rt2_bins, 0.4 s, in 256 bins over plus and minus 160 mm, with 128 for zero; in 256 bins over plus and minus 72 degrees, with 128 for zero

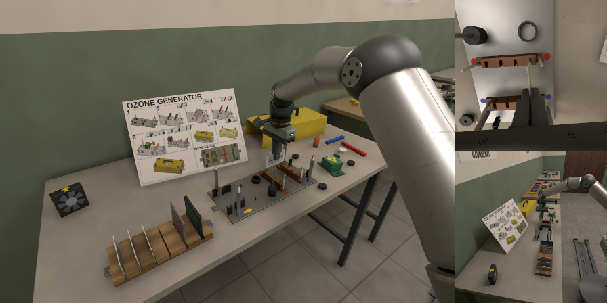R 635 -235 86, 0 1 -100, 100 1 0, 1. Base. Camera 137 275 511, 73 -46 -51, -53 -84 -1

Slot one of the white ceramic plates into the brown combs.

0 128 125 125 128 128 127 255 128 128 128
